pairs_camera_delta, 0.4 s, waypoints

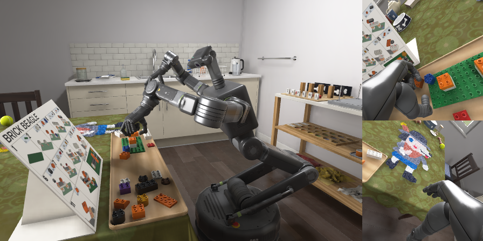R -159 -192 1430, 2 96 27, -99 5 -12, 96, tips 15 -12 123, 21 106 124, 4 106 125, -13 107 122, -28 104 102. L -199 70 982, 3 96 27, 90 -14 42, 20, tips 17 -22 107, 17 -71 107, 7 -45 68, -10 -42 60, -22 -41 54. Base. Camera 403, -2 -96 -27

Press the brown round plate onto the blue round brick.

R: position x=+0 y=+0 z=+0 rotation rx=+0.1 ry=+0.0 rz=+0.0 | L: position x=+53 y=+20 z=-91 rotation rx=-0.8 ry=-27.1 rz=-7.7 grip=+1 thumb thumb_x=+0 thumb_y=+1 thumb_z=+0 index index_x=+0 index_y=-1 index_z=+1 middle middle_x=+0 middle_y=+1 middle_z=+6 ring ring_x=+0 ring_y=+2 ring_z=+6 little little_x=+0 little_y=+1 little_z=+5 | base forward=+0 left=+0 turn_left=+0.0
